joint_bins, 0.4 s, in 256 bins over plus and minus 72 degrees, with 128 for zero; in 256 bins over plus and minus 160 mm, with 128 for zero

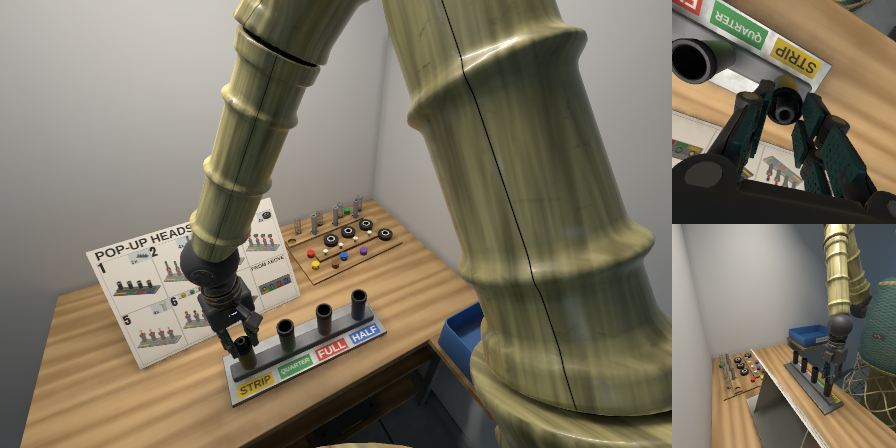R joints 143 -1 34 128 -46 -26 56, 508 26 147, 0 0 -100, -27 96 0, 30. Torso joints 652. Base. Camera 130 -33 712, 72 -30 -63, -38 -93 0

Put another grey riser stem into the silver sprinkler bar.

133 136 131 127 133 117 122 68 128 128 128 128
